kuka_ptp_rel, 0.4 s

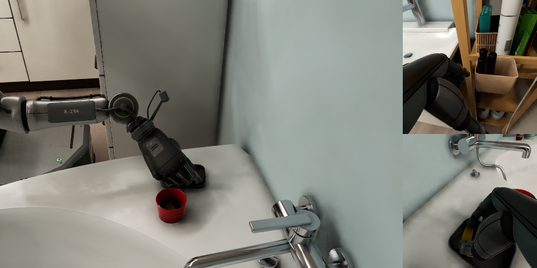R joints 2 36 88 -2 -54 106, 609 -627 22, 61 11 -78, 17 -99 0, 18, tips 18 30 148, 18 81 149, 7 52 88, -12 48 78, -26 47 71. L joints 18 69 100 24 -112 124, 552 759 339, 42 22 -88, 46 -89 0, 114, tips 18 13 147, 25 -124 148, 5 -124 149, -15 -125 145, -33 -123 122. Torso joints 561. Camera 444 -1317 670, 20 78 -59, 98 -21 5

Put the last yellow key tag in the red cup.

R: PTP_REL {A1 0.03, A2 -0.01, A3 -0.06, A4 0.01, A5 0.02, A6 -0.02}
R: GRIP(0.5)
R: SET_thumb({thumb_x -0.4, thumb_y 1.7, thumb_z -0.7})
R: SET_index({index_x 0.3, index_y -2.3, index_z -0.6})
L: PTP_REL {A1 0.04, A2 -0.04, A3 -0.02, A4 -0.06, A5 -0.04, A6 -0.05}
